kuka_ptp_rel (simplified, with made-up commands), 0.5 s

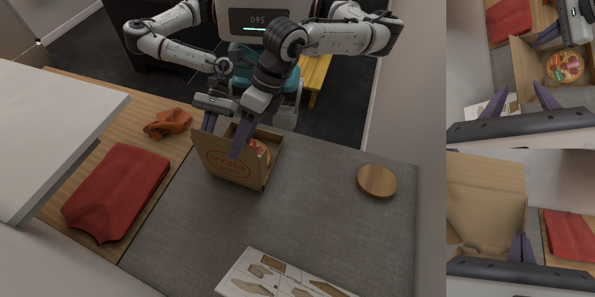R joints 100 24 -106 115 39 -88 106, 572 -86 165, 81 -11 -57, -14 -99 0, 2. L joints 106 20 -81 64 96 -84 -54, 625 61 292, 31 -29 -91, -92 13 -36, 70. Torso joints 337. Base. Camera 955 175 770, -53 -26 -81, -29 95 -11

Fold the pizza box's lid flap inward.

R: GRIP(0.1)
L: PTP_REL {A1 -0.06, A2 -0.12, A3 0.26, A4 -0.58, A5 0.65, A6 -0.74, A7 -0.19}
L: GRIP(30.1)
